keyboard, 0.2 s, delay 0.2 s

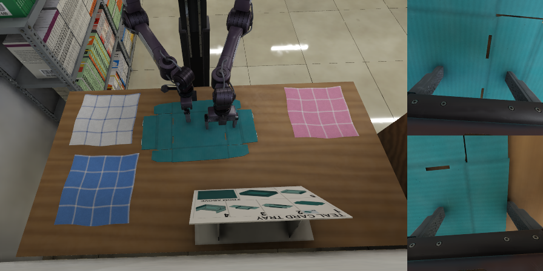R -92 854 593, 0 100 -2, -6 2 100, 110. L 57 856 504, 0 100 -1, 100 0 6, 110. Base. Camera 871, -2 88 47, 100 2 0

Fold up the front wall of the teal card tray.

R> r4 s2
